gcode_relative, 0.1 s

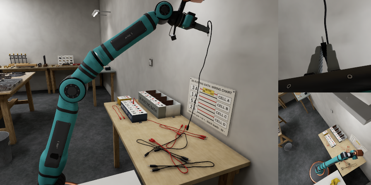R 807 -327 685, 81 -50 -31, 53 85 0, 11. Camera 76 -890 619, 51 81 -28, 85 -53 1

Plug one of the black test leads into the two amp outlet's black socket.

G91 G1 X0.0 Y0.0 Z0.0 A0.0 B0.0 C0.0 S0.0
